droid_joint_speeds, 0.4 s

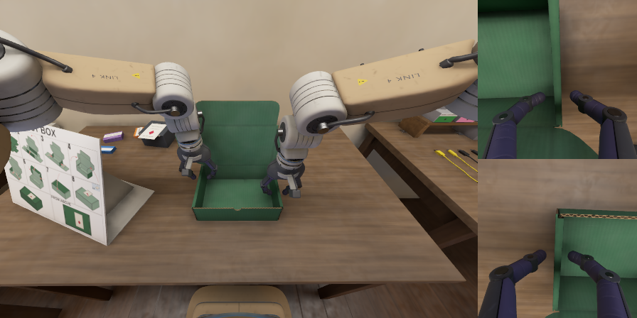R joints 119 9 -114 102 -66 15 92, 398 -119 69, 9 0 -100, 0 100 0, 31, tips 0 -24 146, 0 23 147. L joints 115 7 -115 83 -69 19 76, 460 127 69, 9 0 -100, 0 100 0, 35, tips 0 27 146, 0 -25 146. Torso joints 392. Base. Head 0 44. Camera 116 0 484, 72 0 -70, 0 -100 0

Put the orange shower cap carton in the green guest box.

[0.29, 0.30, 0.12, 0.29, -0.14, 0.16, -0.01, 0.75, 0.000, 0.000, 0.000, 0.000, 0.000, 0.000, 0.37, 0.24, 0.09, 0.58, -0.04, 0.10, 0.30, 0.72, 0.000, 0.000, 0.000, 0.000, 0.000, 0.000, 0.002, 0.000, 0.000, 0.000, 0.00, 0.00]
